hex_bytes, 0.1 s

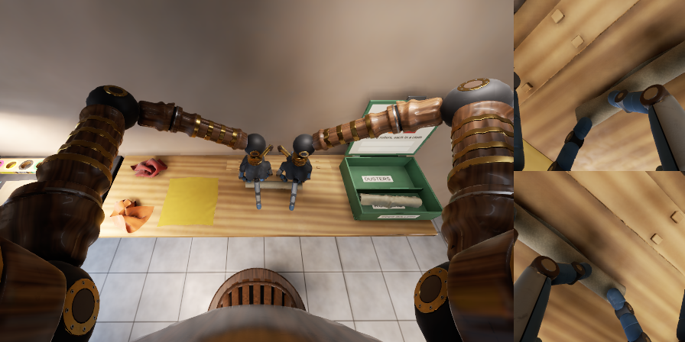R 168 821 494, -1 100 8, 99 2 -11, 39, tips 0 -28 178, 146 0 158, 0 30 179, -146 0 157. L -7 820 499, 0 100 9, 99 -1 11, 40, tips 0 30 179, 143 0 160, 0 -30 178, -145 0 159. Base. Head 0 56. Camera 873, 0 83 55, 100 0 0

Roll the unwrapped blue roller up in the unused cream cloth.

8058007FC800800800C6D800800800800800800800800800800800800800800800800800800C86800800800800800800800800800800800800800800800800800
